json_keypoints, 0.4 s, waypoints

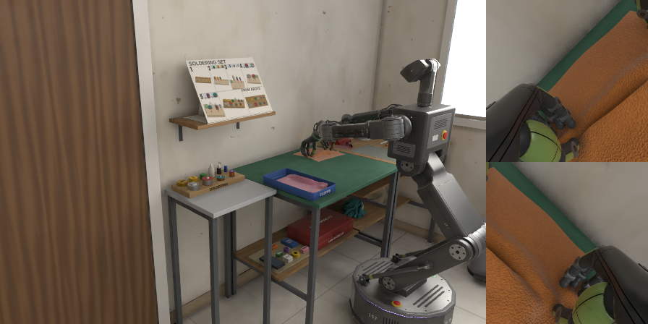R 688 -161 15, 0 -1 -100, 97 23 0, 28, tips 15 29 124, 21 67 125, 4 77 125, -12 65 121, -28 67 109. L 669 35 15, 1 1 -100, -100 8 0, 16, tips 16 -35 123, 21 -62 125, 4 -70 125, -12 -62 122, -28 -64 109. Base. Camera -853 1781 711, 74 -59 -31, -62 -78 0
{"right": {"points": [688.4, -159.8, 135.3, 664.9, -166.1, 15.4, 711.2, -155.2, 15.2], "thumb": [15.2, 29.3, 123.8], "index": [20.8, 66.8, 124.9], "middle": [4.0, 77.0, 125.4], "ring": [-12.5, 65.3, 121.4], "little": [-27.9, 67.5, 109.0]}, "left": {"points": [668.2, 33.6, 134.8, 650.7, 36.5, 14.7, 686.9, 33.6, 14.9], "thumb": [15.5, -34.7, 122.8], "index": [20.9, -61.6, 124.9], "middle": [3.6, -70.3, 124.9], "ring": [-12.5, -62.1, 121.8], "little": [-27.8, -64.0, 109.4]}, "base": [0.0, 0.0, 0.000]}

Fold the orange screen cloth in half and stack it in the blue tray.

{"right": {"points": [709.6, -156.0, 134.7, 656.1, -168.1, 22.8, 720.5, -154.8, 10.6], "thumb": [15.2, 15.6, 124.3], "index": [20.9, 78.5, 125.5], "middle": [4.2, 78.1, 125.4], "ring": [-12.5, 77.6, 121.4], "little": [-27.0, 79.7, 109.2]}, "left": {"points": [688.5, 32.2, 133.8, 638.8, 36.8, 20.5, 698.6, 33.7, 10.4], "thumb": [15.3, -18.5, 124.6], "index": [21.0, -75.1, 125.2], "middle": [3.6, -75.2, 125.2], "ring": [-12.5, -73.7, 121.9], "little": [-27.8, -77.6, 109.4]}}
